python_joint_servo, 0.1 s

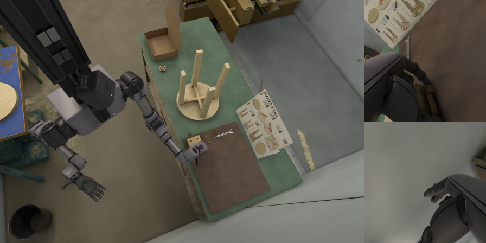R joints -50 15 135 0 26 -172, 310 -284 1244, 53 17 83, 81 18 -56, 96, tips 15 -12 123, 26 105 124, 5 106 125, -16 106 122, -40 102 103. L joints 19 2 62 -39 -83 79, 488 402 888, -18 9 -98, -22 -97 -4, 36, tips 14 -11 124, 24 -81 126, 5 -44 74, -11 -40 66, -27 -37 60. Torso joints 609. Base. Camera 663 -52 2409, -26 31 -92, 67 74 5
right.servo_j([-0.871, 0.265, 2.348, 0.001, 0.446, -3.007])
right.gripper.move(0.096)
right.move_thumb(0.015, -0.012, 0.123)
right.move_index(0.026, 0.105, 0.124)
right.move_middle(0.005, 0.106, 0.125)
right.move_ring(-0.016, 0.106, 0.122)
right.move_little(-0.040, 0.102, 0.103)
left.servo_j([0.331, 0.032, 1.080, -0.689, -1.456, 1.373])
left.gripper.move(0.036)
left.move_thumb(0.014, -0.011, 0.124)
left.move_index(0.024, -0.081, 0.126)
left.move_middle(0.005, -0.044, 0.074)
left.move_ring(-0.011, -0.040, 0.066)
left.move_little(-0.027, -0.037, 0.060)
torso.move(0.609)
base.move(0.000, 0.000, 0.000)

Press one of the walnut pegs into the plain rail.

right.servo_j([-0.872, 0.266, 2.349, 0.002, 0.445, -3.008])
left.servo_j([0.329, 0.031, 1.077, -0.693, -1.453, 1.376])
left.gripper.move(0.032)
left.move_thumb(0.015, -0.016, 0.124)
left.move_index(0.024, -0.078, 0.126)
left.move_middle(0.005, -0.044, 0.075)
left.move_ring(-0.011, -0.040, 0.067)
left.move_little(-0.027, -0.037, 0.059)
